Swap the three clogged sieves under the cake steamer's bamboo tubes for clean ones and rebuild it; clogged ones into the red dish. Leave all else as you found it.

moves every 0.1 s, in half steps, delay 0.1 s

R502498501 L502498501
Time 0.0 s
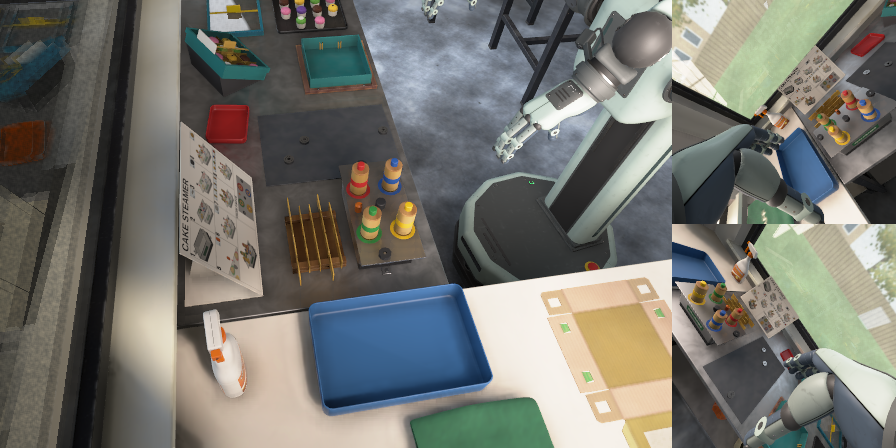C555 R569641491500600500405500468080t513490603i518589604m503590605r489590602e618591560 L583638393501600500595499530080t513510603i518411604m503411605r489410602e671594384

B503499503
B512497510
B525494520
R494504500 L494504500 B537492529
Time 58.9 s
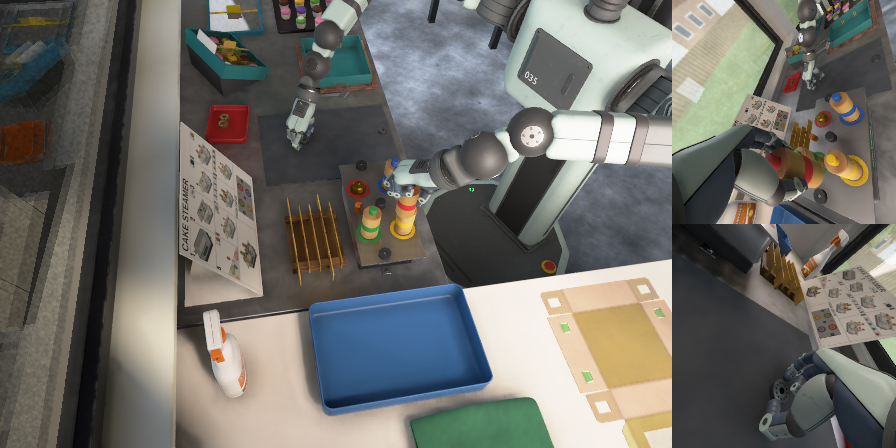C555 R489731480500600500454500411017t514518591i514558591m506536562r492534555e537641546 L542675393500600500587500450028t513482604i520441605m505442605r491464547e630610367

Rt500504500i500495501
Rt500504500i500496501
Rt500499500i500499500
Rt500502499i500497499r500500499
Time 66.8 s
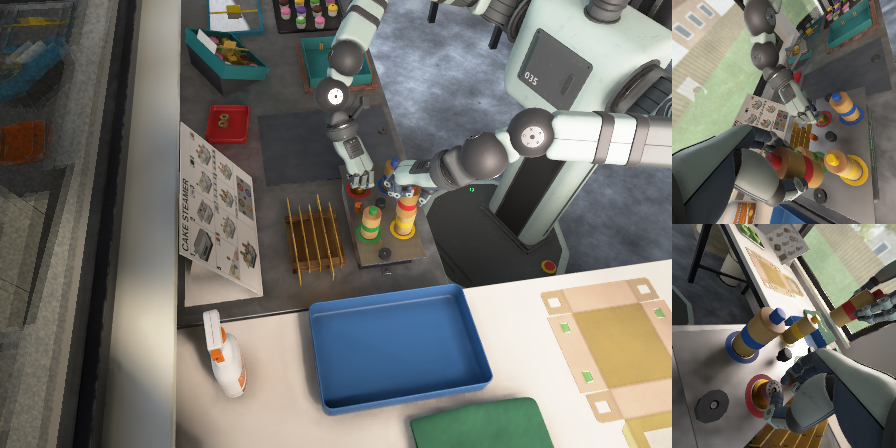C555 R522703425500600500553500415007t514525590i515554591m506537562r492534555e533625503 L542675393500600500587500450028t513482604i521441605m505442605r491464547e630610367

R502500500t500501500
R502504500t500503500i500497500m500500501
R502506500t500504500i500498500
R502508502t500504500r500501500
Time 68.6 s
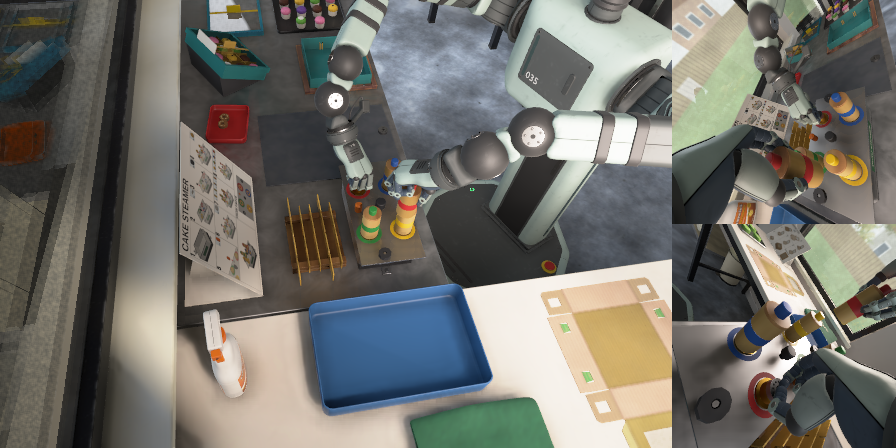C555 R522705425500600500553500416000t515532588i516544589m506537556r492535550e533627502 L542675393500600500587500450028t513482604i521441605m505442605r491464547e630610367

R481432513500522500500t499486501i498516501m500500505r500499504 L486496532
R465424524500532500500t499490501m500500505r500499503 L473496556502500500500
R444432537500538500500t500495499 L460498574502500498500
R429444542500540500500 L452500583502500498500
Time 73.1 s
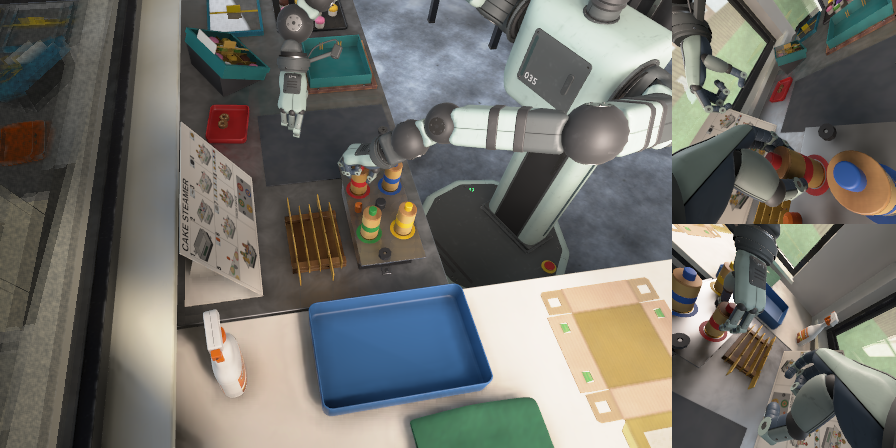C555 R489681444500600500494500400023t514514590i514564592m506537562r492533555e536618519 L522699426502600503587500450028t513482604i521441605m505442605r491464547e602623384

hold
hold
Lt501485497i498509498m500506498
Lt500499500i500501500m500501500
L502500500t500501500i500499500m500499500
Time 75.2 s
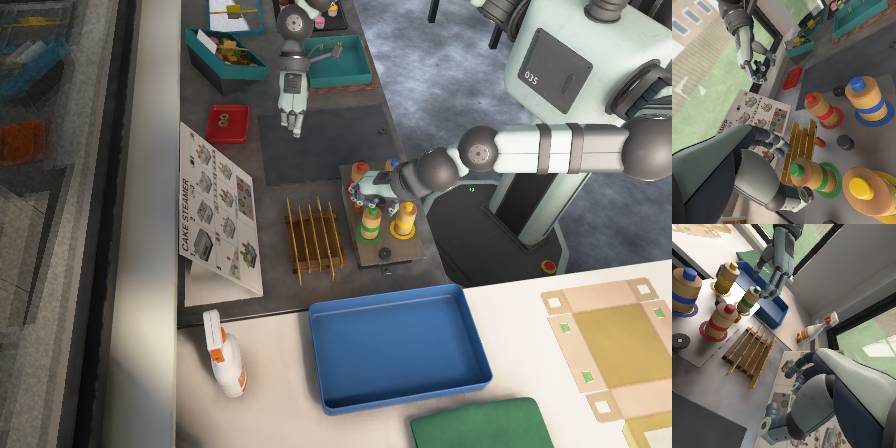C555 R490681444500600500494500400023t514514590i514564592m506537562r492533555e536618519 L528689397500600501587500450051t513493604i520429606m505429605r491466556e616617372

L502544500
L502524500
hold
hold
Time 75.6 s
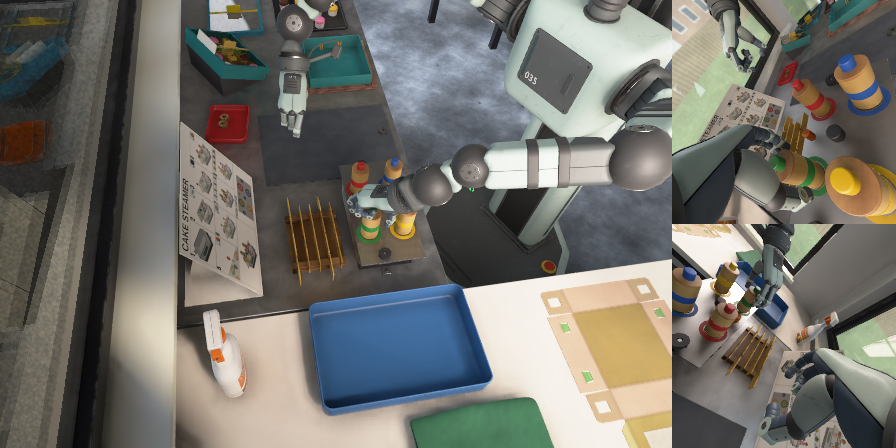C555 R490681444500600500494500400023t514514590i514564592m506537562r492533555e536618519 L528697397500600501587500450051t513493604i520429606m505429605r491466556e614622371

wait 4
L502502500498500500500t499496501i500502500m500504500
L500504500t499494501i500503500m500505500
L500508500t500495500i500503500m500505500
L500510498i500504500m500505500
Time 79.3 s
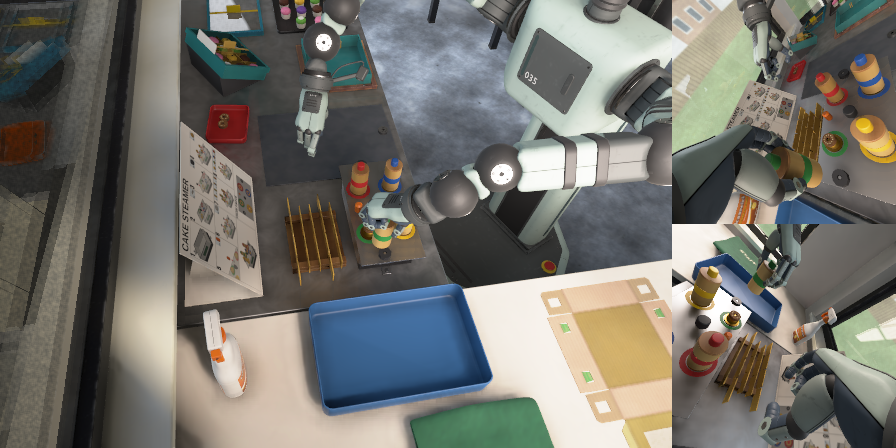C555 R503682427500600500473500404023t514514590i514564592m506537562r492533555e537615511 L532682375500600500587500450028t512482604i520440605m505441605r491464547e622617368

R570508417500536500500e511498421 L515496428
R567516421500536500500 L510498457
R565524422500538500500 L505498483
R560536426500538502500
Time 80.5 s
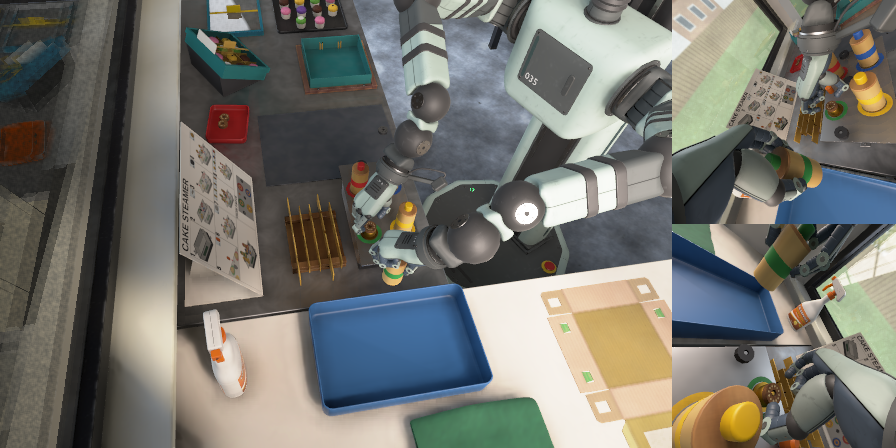C555 R527703396500600500426500433023t514514590i514564592m506537562r492533555e546623474 L534682361500600500587500450028t512482604i520440605m505441605r491464547e622619367

hold
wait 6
R499498504 L501498506
hold
hold
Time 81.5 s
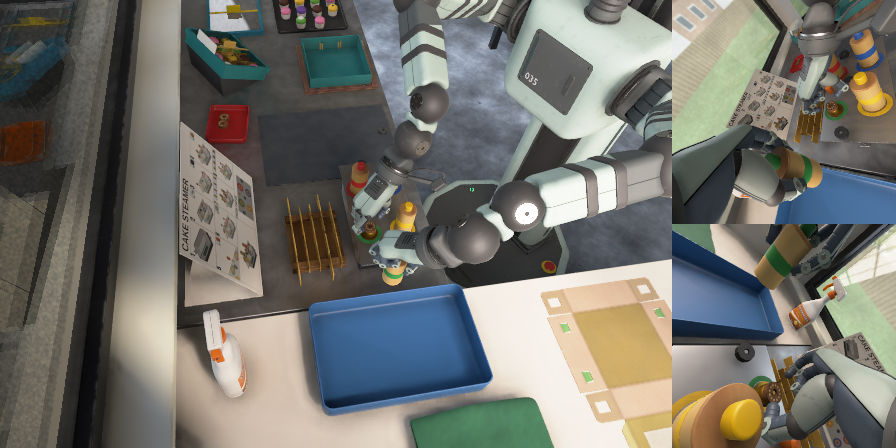C555 R527703396500600500426500433023t514514590i514564592m506537562r492533555e546623474 L534682361500600500587500450028t512482604i520440605m505441605r491464547e622619367

hold
R499506504t500503500i500496500
R497514504t500504500i500495500
R497520504t500504500i500495500
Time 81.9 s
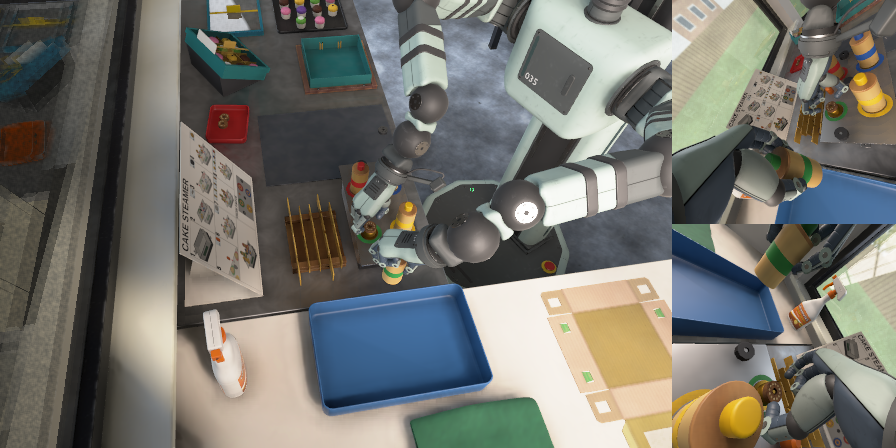C555 R527704396500600500426500433020t514516590i514561592m506537562r492533555e546624474 L534682362500600500587500450028t512482604i520440605m505441605r491464547e622619367

R500520502i501495500e492524497
R502516502i501495500e494520497
R500512502t501502500i501495500 Lt504473491i498515496
Rt501503500i501495500
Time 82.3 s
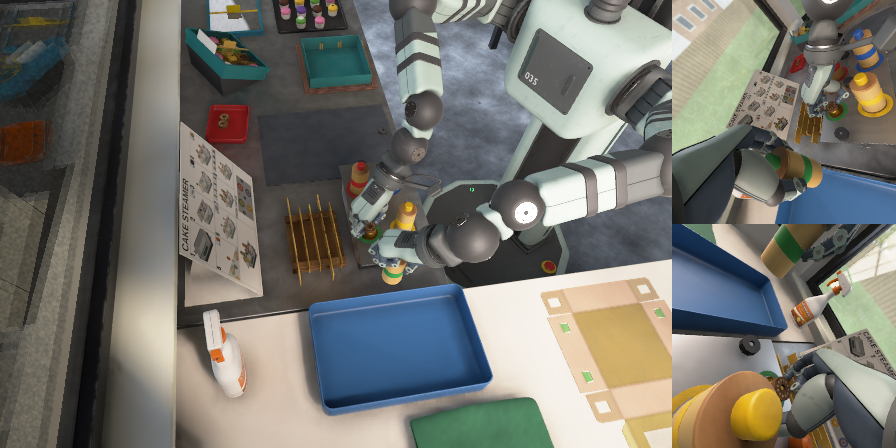C555 R527708396500600500426500433015t514519590i515556592m506537562r492533555e545627474 L534682362500600500587500450028t512482604i520440605m505441605r491464547e622619367

R502500502t500499500i500495500
Rt500504499i500496498r500500499
R502500502500500498500t501510497i502491495m500500497r500500498
Rt501514495i502488493r500500497
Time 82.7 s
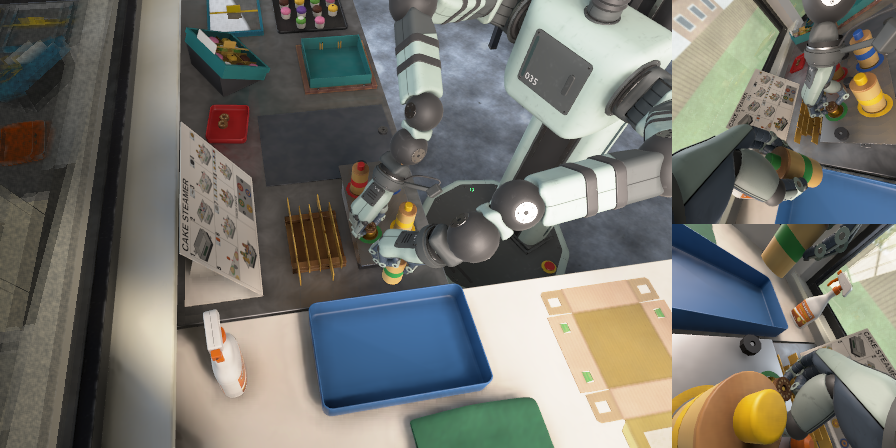C555 R527708396500600500426500433013t514520591i515554592m506537562r492533555e545627473 L534682362500600500587500450028t513482604i520440605m505441605r491464547e622619367

hold
Rt501514494i503485492m500500497r500500498
Rr500500498
Rm500500497r500500498
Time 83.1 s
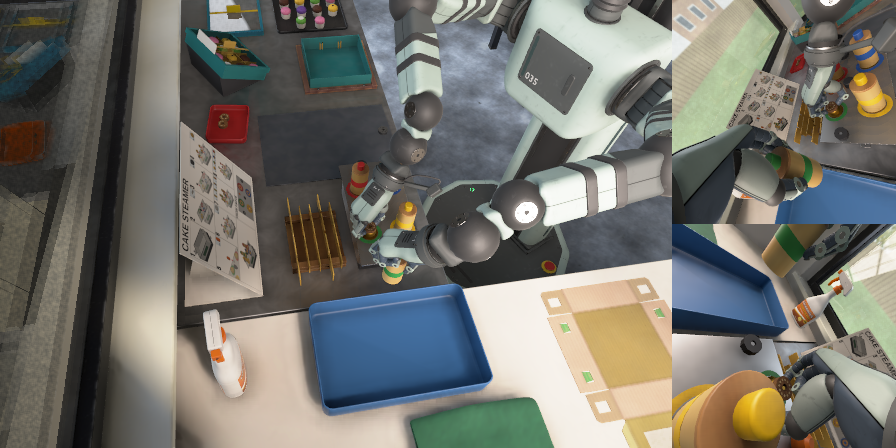C555 R527708396500600500426501433012t514521591i515554592m506537557r492533552e545627473 L534682362500600500587500450028t513482604i520440605m505441605r491464547e622619367

R500496500
R500492500m500500497r500500498
R500490500
R502486500498502502500
R502482500m500501499r500501498
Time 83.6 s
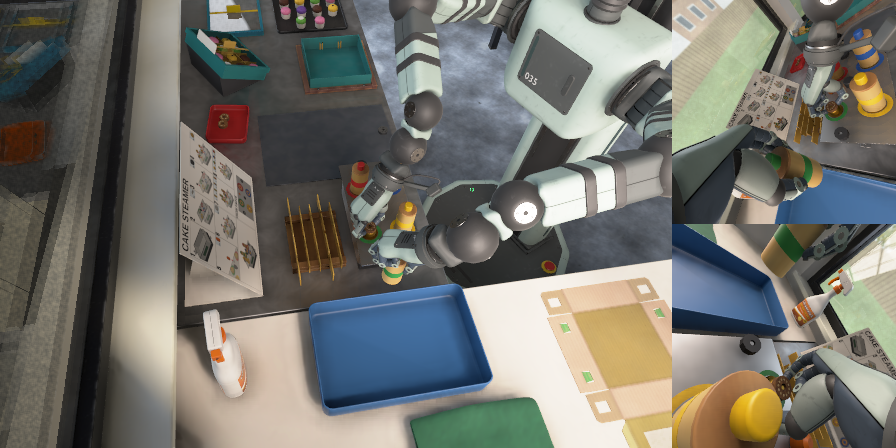C555 R527708396501600501426501433012t515521592i515554593m506537554r492534549e545627473 L534682362500600500587500450028t513482604i520440605m505441605r491464547e622619367

R502480500
R504498503500500500500
R502500502
Rt502514493m500500499r499501500
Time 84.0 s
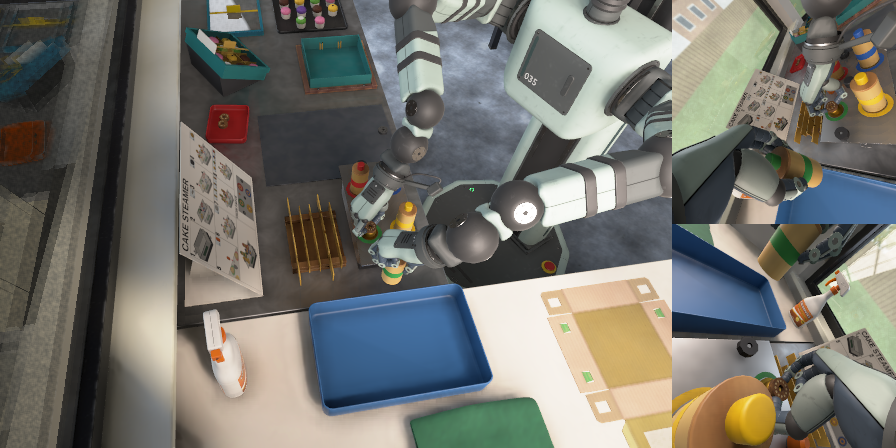C555 R527707396500600500425500434010t514522591i516553592m506538553r492534547e545626473 L534682362500600500587500450028t513482604i520440605m505441605r491464547e622618367

hold
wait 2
Rr500501499
Rt502516492i502483490
R500502500500500500500 Lt502473491m501511496
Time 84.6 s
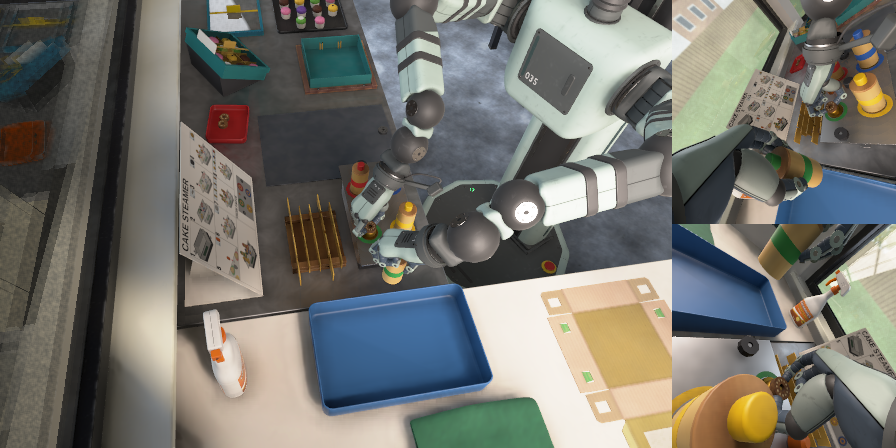C555 R527707396500600500425500433010t514523591i516553592m506538552r491536547e545626473 L534682362500600500587500450028t513482604i520440605m505441605r491464547e622619367

R502500500500498500500
R502496500
R502492500
R502488500
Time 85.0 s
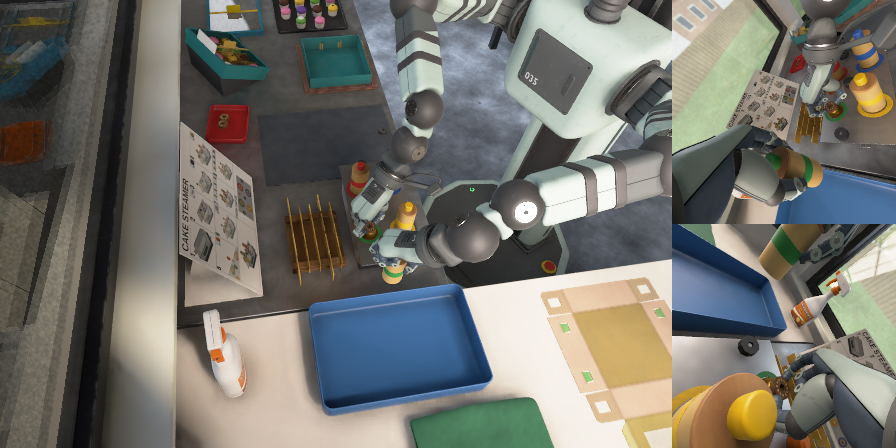C555 R527707396500600500426500433009t514523590i516553592m506538552r491536547e545626474 L534682362500600500587500450028t513482604i520440605m506441605r491464547e622619367

R500484500
R500482500
R502484500
hold
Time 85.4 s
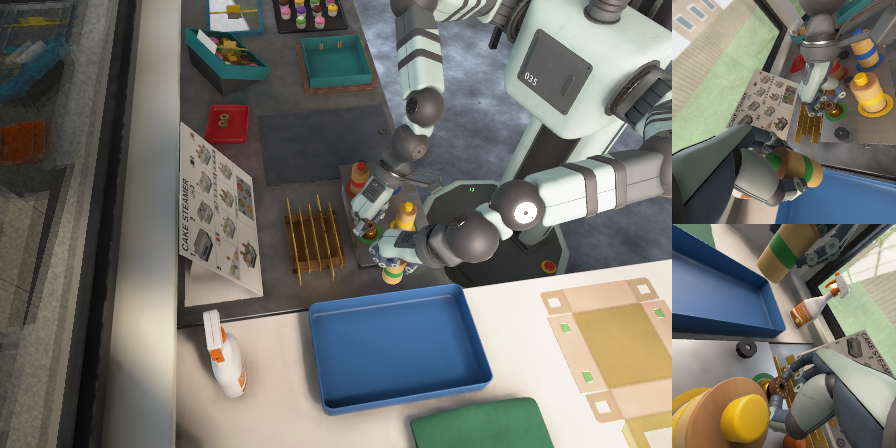C555 R527705396500600500426500433009t514524590i516553592m506538552r491536547e545625474 L534682362500600500587500450028t513482604i520440605m506441605r491464547e622619367

hold
hold
hold
hold
R495472507t502513494i502484491
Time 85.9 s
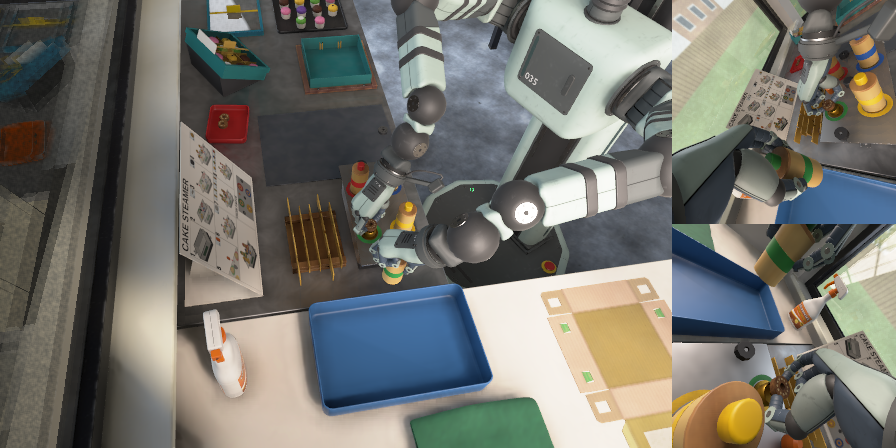C555 R527704396500600500426500433009t514524590i516553592m506538552r491536547e545624474 L534682362500600500587500450028t513482604i520440605m506441605r491464547e622619367

R485446516t502511495i501486492
R463434536t501510495i502487493
R439440558t500509496i502488494
R422458571t500508496i502489494
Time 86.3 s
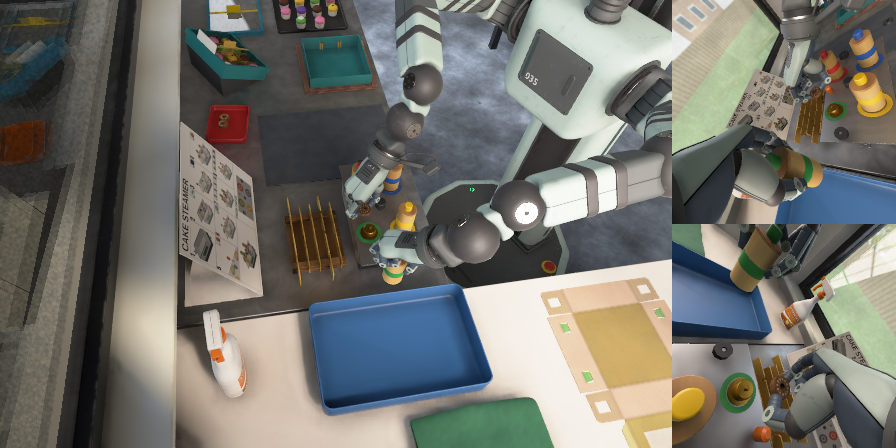C555 R521694401500600500426500433009t515523590i514554592m506538552r491536547e545619479 L534682362500600500587500450028t513482604i520440605m506441605r491464547e622619367

R415478576t500507497i502489495e470500574
R413492577498506502500i502490495e471512568
R412500579497514506500t500506497e477512561
R416504580497520508500e482512554
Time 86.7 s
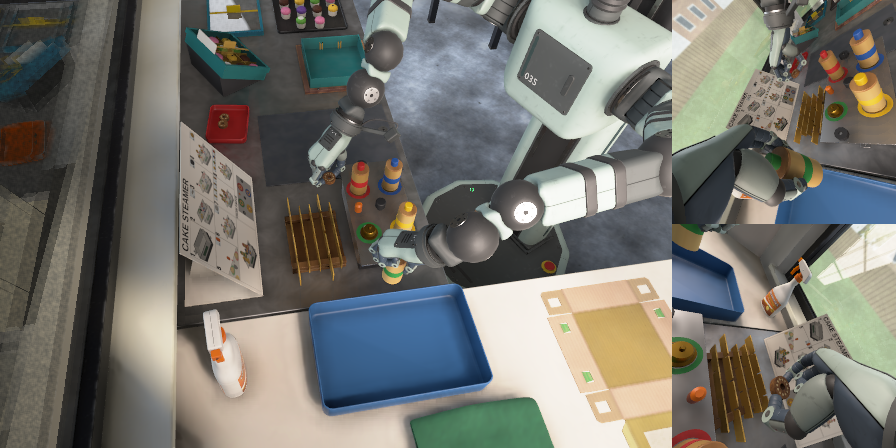C555 R503690417499600499424499435010t515523591i515554592m506538552r491536547e539617494 L534682362500600500587500450028t513482604i520440605m506441605r491464547e622619367

R418508581496522509500e483516550
R418512582496524511500
R420516581496526511500
R422520583496526509500t499506497
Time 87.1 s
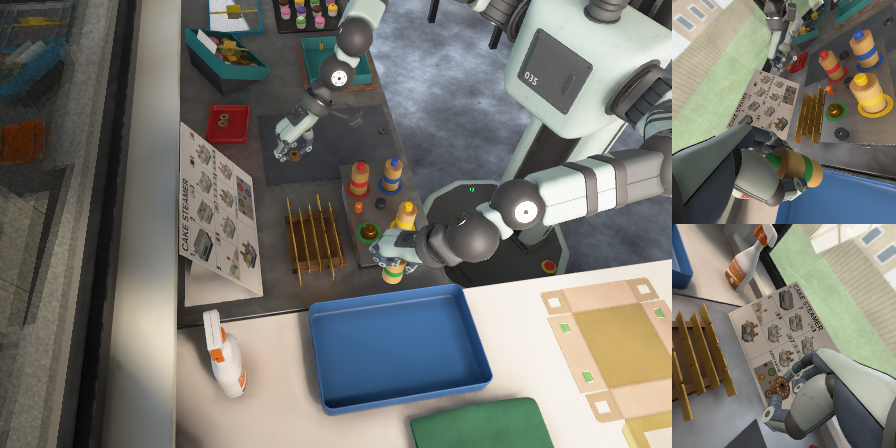C555 R484692434492600497415491449010t515523590i515554592m506538552r491536547e535620506 L534682362500600500587500450028t513482604i520440605m506441605r491464547e622619367

R424522582496524509500
R426524582496524511500
R426526582494526511500e490536531
R428530584494526511500
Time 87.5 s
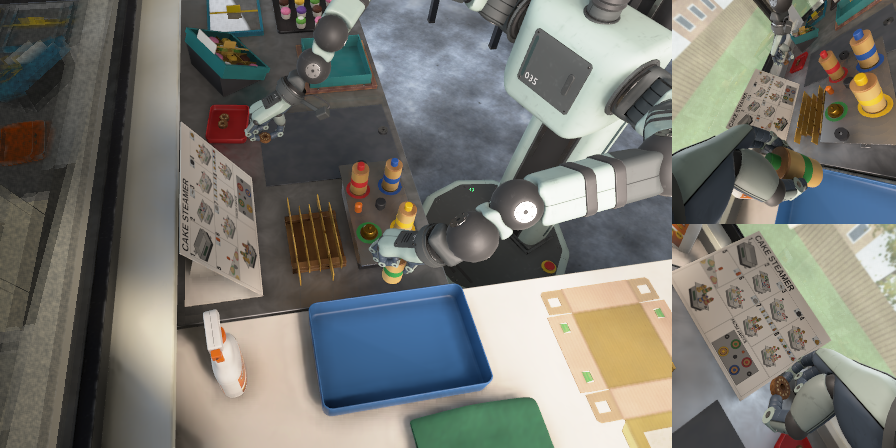C555 R465698453483598496407483468010t514523591i515554592m506538552r491536547e533626516 L534682362500600500587500450028t513482604i520440605m506441605r491464547e622619367

R430532583496524511500
R432536583496524511500
R434540581496522509500
R435548578497514506500
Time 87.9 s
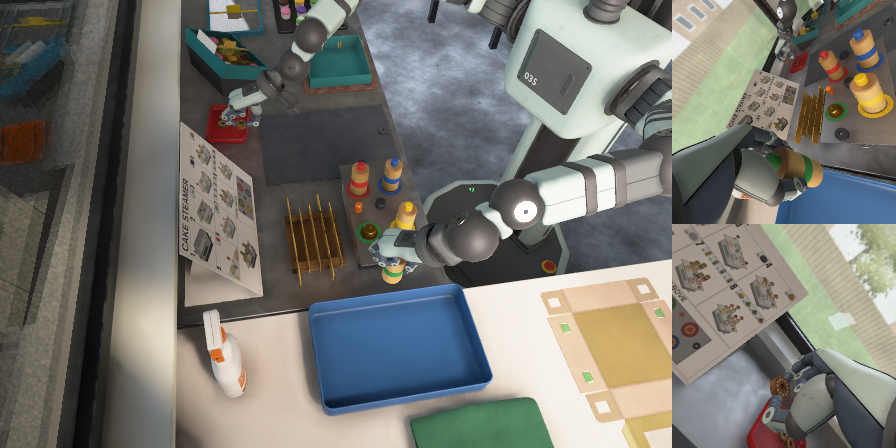C555 R450706471475597496404475485010t514523591i515554592m506538552r491536547e531634520 L534682362500600500587500450028t513482604i520440605m506441605r491464547e622619367

R436556574
R444566561
R455570545 Lt504473491
R475560524
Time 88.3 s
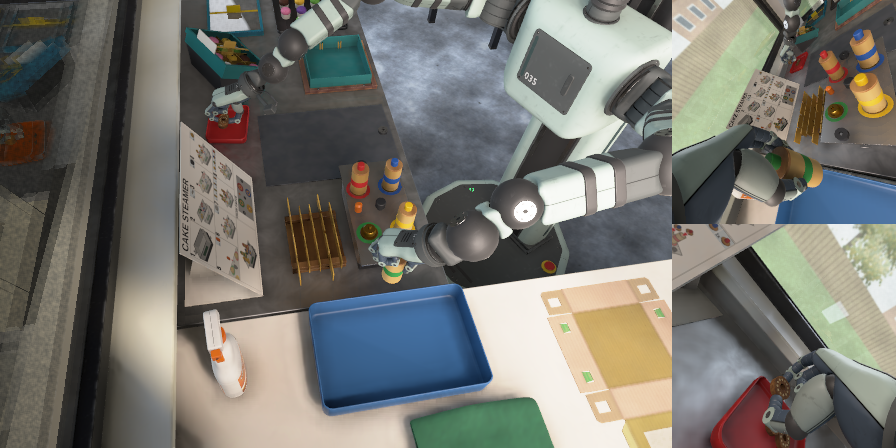C555 R438718483475597496404474488010t514523591i515554592m506538552r491536547e530643519 L534682362500600500587500450028t513482604i520440605m506441605r491464547e622619367

R492542509
R502520500
hold
R502496500
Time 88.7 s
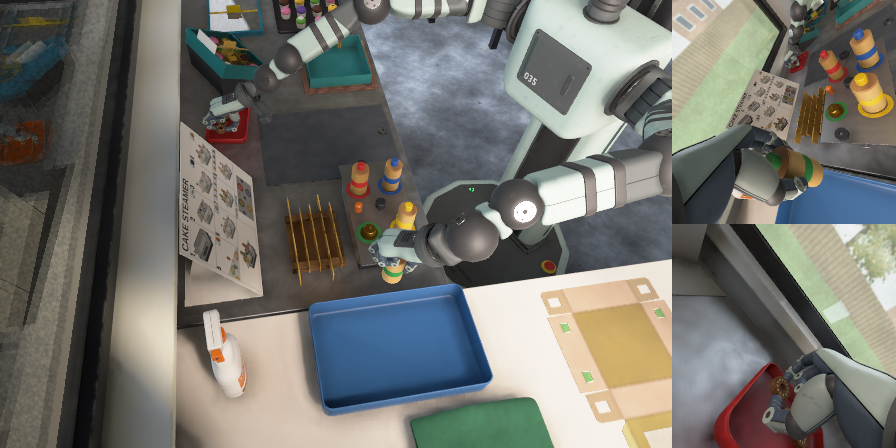C555 R435726485475597496404474488010t514523591i515554592m506538552r491536547e530652514 L534682362500600500587500450028t514482604i520440605m506441605r491464547e622619367

hold
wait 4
R504496501
R506496499
hold
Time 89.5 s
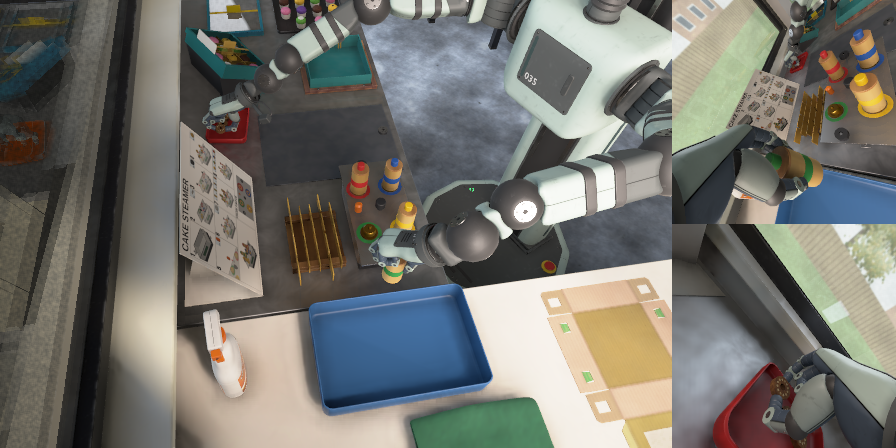C555 R435726485474597496404474488010t514523591i515554592m506538552r491536547e530653514 L534682362500600500587500450028t514482604i520440605m506441605r491464547e622619367

hold
hold
R506506501t499504498i501493497
R508512499t500501499i501497499 Lt502473491
R508510499t500499500i501500500
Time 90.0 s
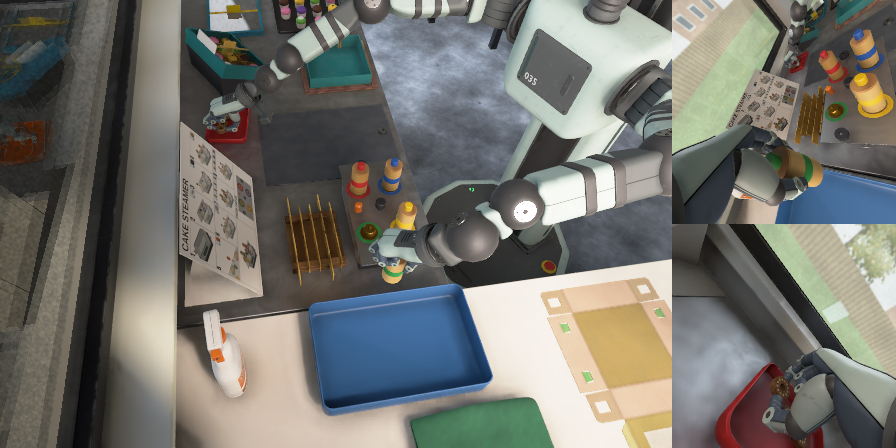C555 R436727485474597496404474488010t514523591i515554592m506538552r491536547e530652515 L534682362500600500587500450028t514482604i520440605m506441605r491464547e622619367

Ri500500499
Rt500499500i499500500
R504492501500498500500t500499500i499501500
R508470501502492500500t500497500i500503500
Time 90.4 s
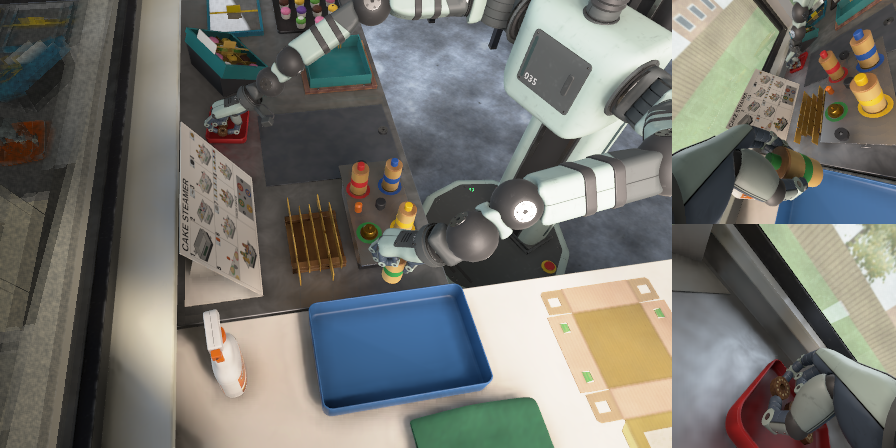C555 R436728484474597496404474488012t514521591i514556592m506538552r491536547e530653515 L534682362500600500587500450028t513482604i520440605m506441605r491464547e622619367

R516442501502484498500t499493500i499508499m500499503r500499502
R537416499505468497500t499490500i499510499m500500505r500498505e506430564
R562408495507454497500t499494499i499507499m500500505r501498506e517424586
R585418491507446497500t500498500m500500505r501499505
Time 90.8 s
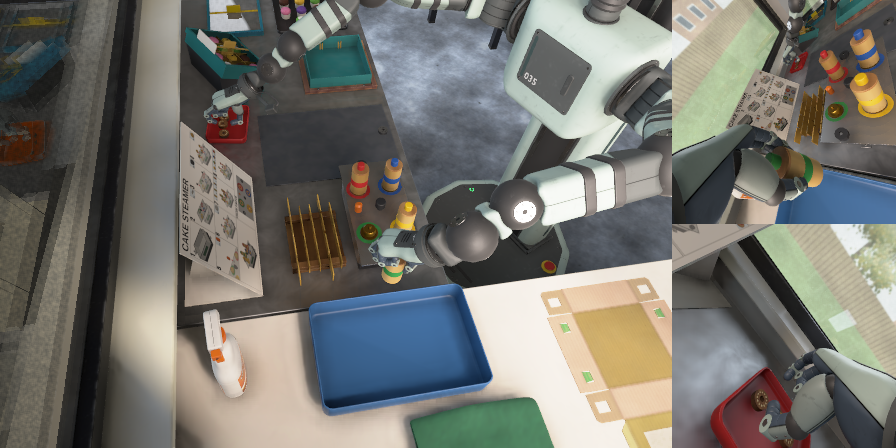C555 R440718484476597495406476475022t513515591i514563592m506537555r491535549e530643523 L534682362500600500587500450028t513482604i520440605m506441605r491464547e622619367

R602438488507446495500t500501500m500500505r500500504
R611456484507446495500r500500503
R615466483507444495500
R619476485509444496500m500500501
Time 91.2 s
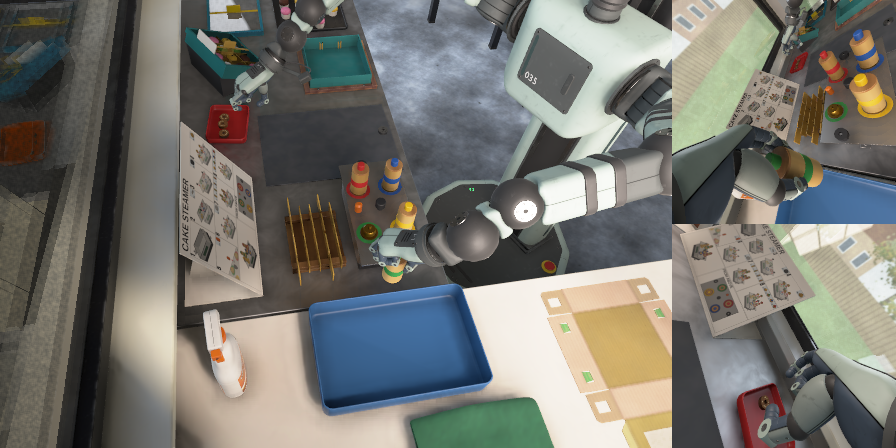C555 R463703481481598491426480436026t513513591i513566591m506537561r492534555e539629545 L534682362500600500587500450028t513482604i520440605m506441605r491464547e622619367

R620482490509446494500
R619490493507446493500e530502548
R620494498507444495500
R621502506509444496500
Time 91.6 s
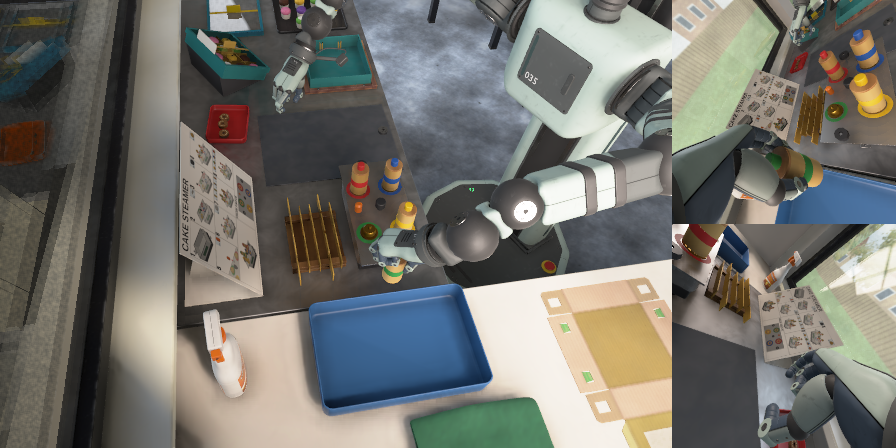C555 R484700479487599491451485414025t513513591i513566591m506537562r492534555e545628554 L534682362500600500587500450028t513482604i520440605m506441605r491464547e622619367

R620506512509446496500
R618514520507446495500
R617520526507446495500
R615528529509444494500
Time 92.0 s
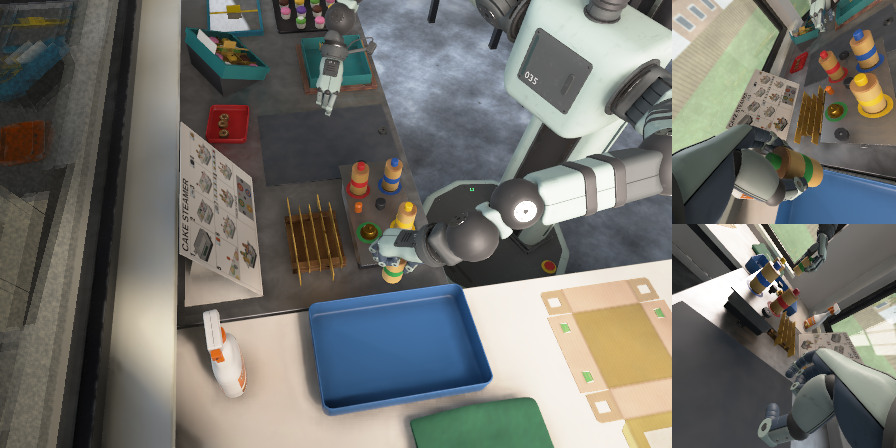C555 R510702481492599492489491401025t513513591i513566591m506537562r492534555e552632564 L534682362500600500587500450028t513482604i520440605m506441605r491464547e622619367

R610536530509444494500e511536518
R602550531509446496500e504534509
R592562529509448496500
R565568520507454495500
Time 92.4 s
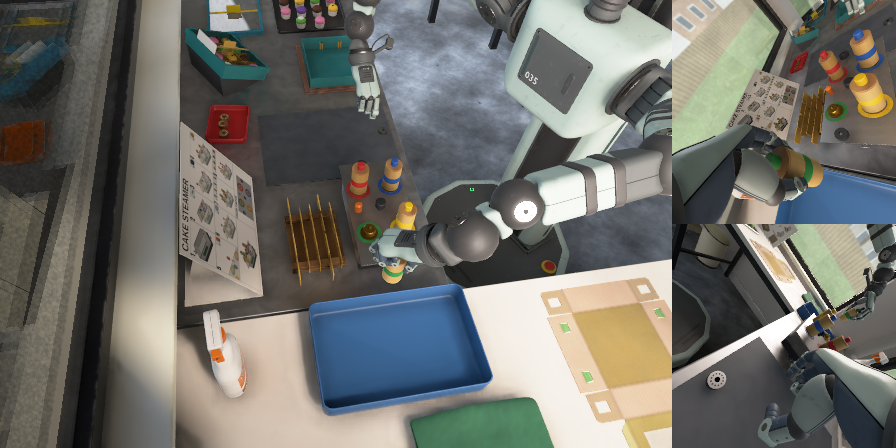C555 R535712488498600496533497406025t513513591i513566591m506537562r492534555e554640568 L534682362500600500587500450028t513482604i520440605m506441605r491464547e622619367

R538570513507462497500
R517556505504478499500
R506536501500492500500
R502516500
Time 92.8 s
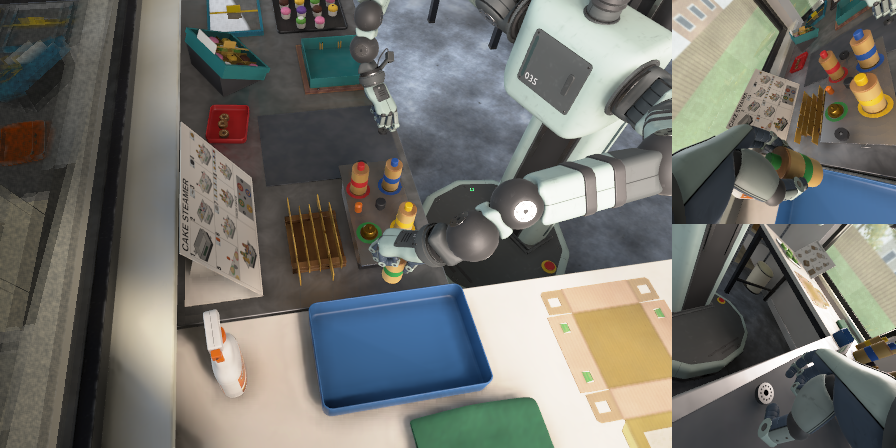C555 R542724491500600500553500416025t513513591i513566591m506537562r492534555e548635561 L534682362500600500587500450028t513482604i520440605m506441605r491464547e622619367

R502504502500500500500
R502498500
hold
hold
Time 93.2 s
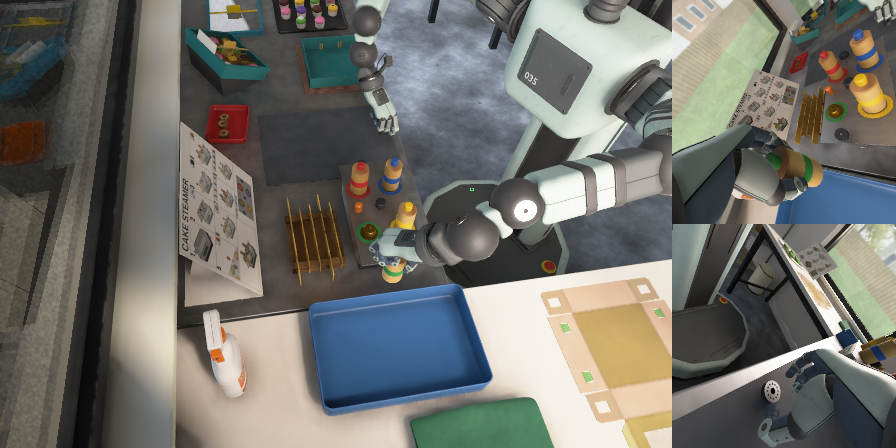C555 R542727491500600500554500416025t513513591i513566591m506537562r492534555e547635559 L534682362500600499587500450028t513482604i520440605m506441605r491464547e622619367

Lt501473490i498514496m499511497
hold
hold
hold
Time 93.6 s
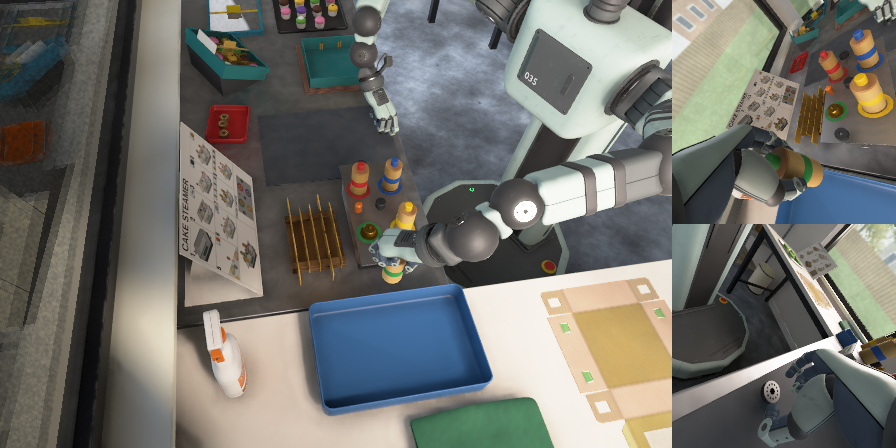C555 R542727491500600500554500416025t513513591i513566591m506537562r492534555e547635559 L534682362500600500587500450028t512481604i520440605m506440606r491464547e622619367

hold
R500500500 Lt504474491m499513495
hold
hold
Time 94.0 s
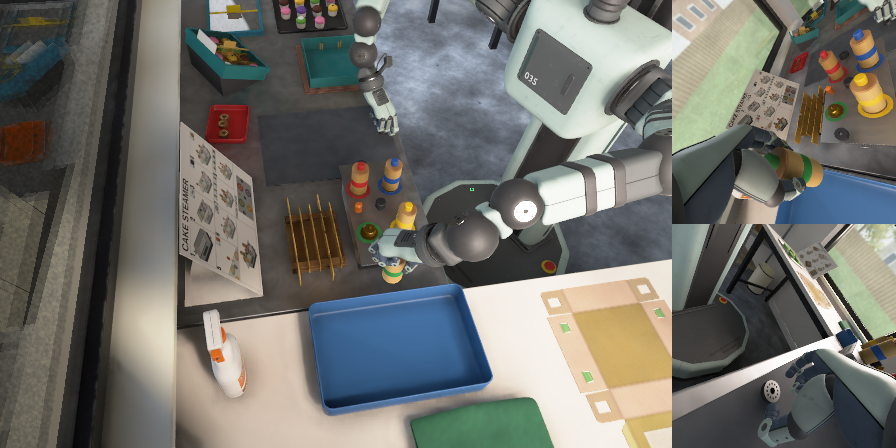C555 R542727491500600500554500416025t513513591i513566591m506537562r492534555e547635559 L534682362500600500587500450028t512481604i520440605m505441605r491464547e622619367

hold
R504510501t500503500i500497500
R506522499t501504500i501495500
R504524499
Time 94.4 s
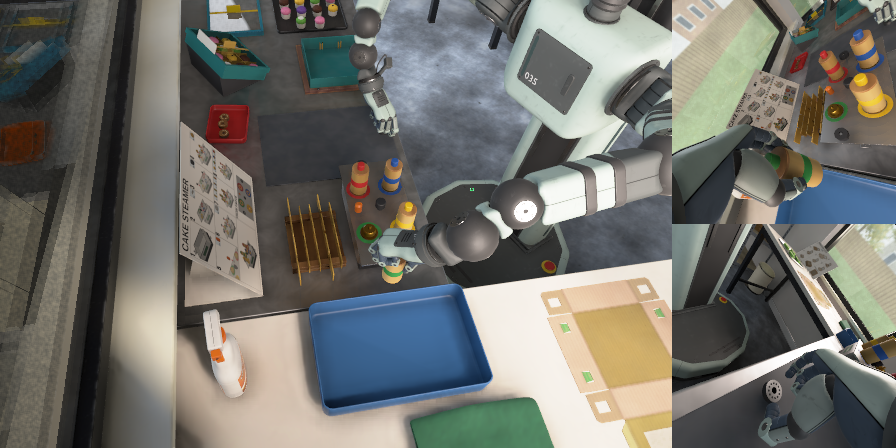C555 R542729491500600500554500416022t513515591i513564591m506537562r492534555e546635558 L534682362500600500587500450028t513481604i519440605m505441605r491464547e622619367

R502518500i500495500
Rt500501500i500495500
R502504502t500502500
Rt500503500i500496501
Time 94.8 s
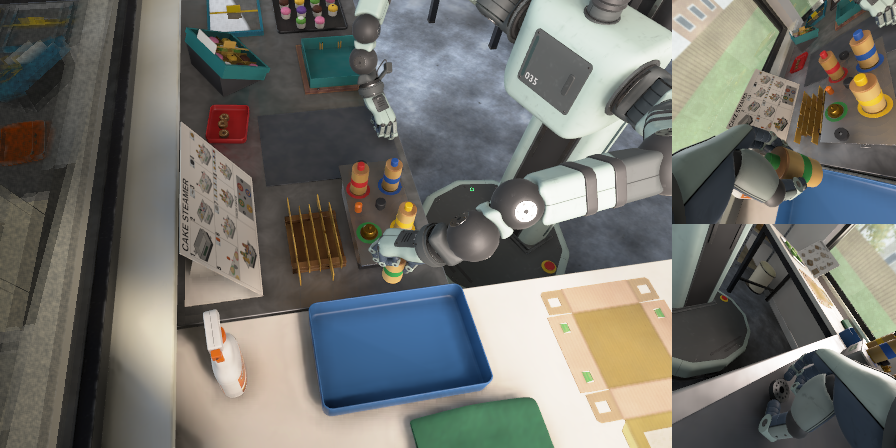C555 R542731490500600499554499416018t514517590i514559591m506537562r492534555e545636557 L534682362500600500587500450028t513481604i519440605m505441605r491464547e622619367

Rt500504500i500496501
Rt500504500i500496501
Rt500504500i500495500
Rt500503500
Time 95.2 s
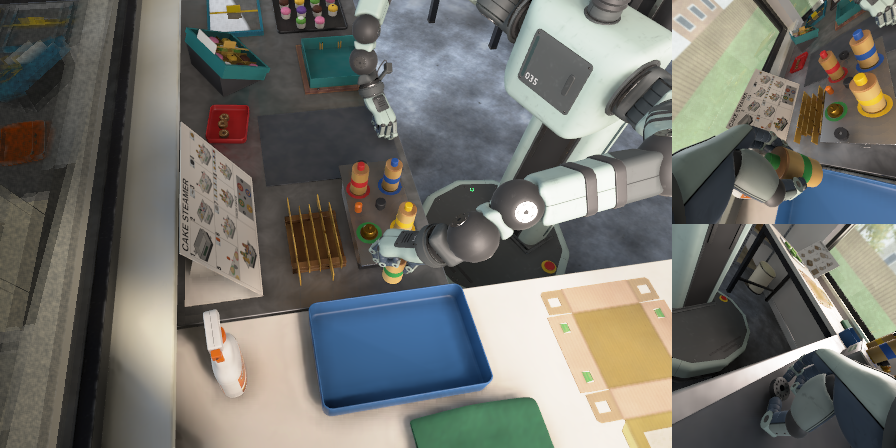C555 R543731490500600499554499416014t514521591i514557591m506537562r492534555e545636557 L534682362500600500587500450028t513481604i519440605m505441605r491464547e622619367

Rt500503500i500495500
Rt500500499i500499500
R501500504t500502499i500496499m500500499r500500499
R502486502t500505498i501494498m500500497r500500497
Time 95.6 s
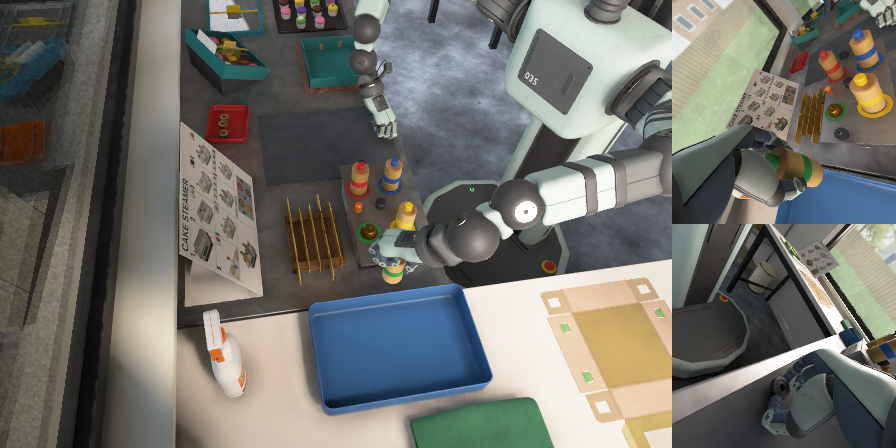C555 R542731490500600499554499416012t514522590i514556591m506537562r492534555e545636557 L534682362500600500587500450028t513481604i519440605m505441605r491464547e622619367

R500464498t501506498
R497436481t501507498i501493498m500500497
R495418462t501507498m500500497r500500498
R490414441r500500498
